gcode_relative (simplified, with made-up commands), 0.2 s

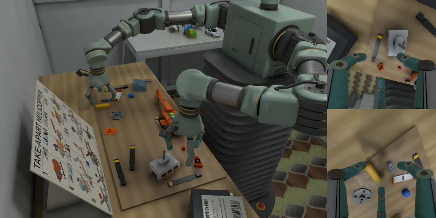R 636 -255 55, -2 -21 -98, -90 -42 10, 82, tips 0 -49 147, 42 24 146, -42 24 146. L 458 252 123, 2 0 -100, 73 -68 1, 79, tips 0 48 147, 41 -24 147, -41 -24 146. Base. Camera 734 745 686, -31 -75 -58, -93 37 2

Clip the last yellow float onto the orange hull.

T1 G91 G1 X0.2 Y-0.3 Z-11.7 A0.0 B0.0 C-0.2 S82.6
T2 G91 G1 X0.0 Y0.0 Z0.0 A0.0 B0.0 C0.0 S79.8
